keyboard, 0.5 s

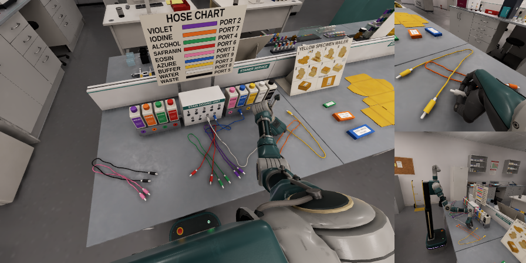R 456 679 473, 31 89 34, 72 2 -69, 1, tips 18 35 106, 20 58 107, 6 44 67, -9 40 60, -21 40 54. Base. Head -15 56. Camera 1512, 0 83 56, 100 0 0

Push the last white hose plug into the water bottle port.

> r30 x1 thumb -1 -5 2 index -1 4 3 middle 0 1 -3 ring -1 1 -1 little -1 1 -3
